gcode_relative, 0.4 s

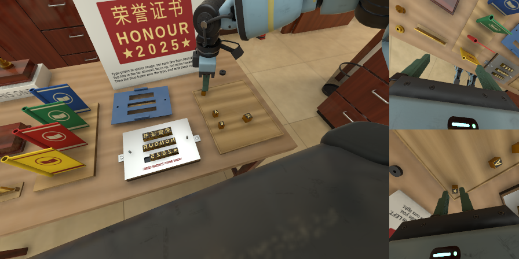R 583 -207 56, 1 0 -100, -91 41 -1, 26. L 450 350 233, 0 0 -100, 20 -98 0, 110. Base. Head -20 58. Camera 200 -24 427, 49 -18 -85, -35 -94 0

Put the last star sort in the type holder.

T1 G91 G1 X0.6 Y-0.6 Z-3.4
